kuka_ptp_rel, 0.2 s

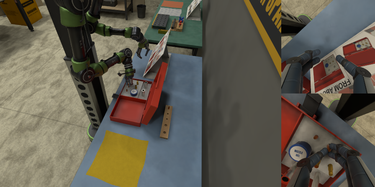R joints -62 -15 103 -36 -105 -72, 243 -38 69, -5 -4 -100, -63 78 0, 0, tips 0 -8 146, 12 11 148, -12 6 146. L joints 6 -35 124 -28 -59 -132, 285 286 118, 0 0 -100, 71 71 0, 40, tips 0 29 145, 12 -28 147, -12 -28 147. Torso joints 835. Base. Camera 523 -903 947, -15 66 -74, 98 21 0

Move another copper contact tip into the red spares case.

R: PTP_REL {A1 -0.02, A2 -0.01, A3 -0.48, A4 0.08, A5 0.38, A6 0.31}
L: GRIP(39.7)
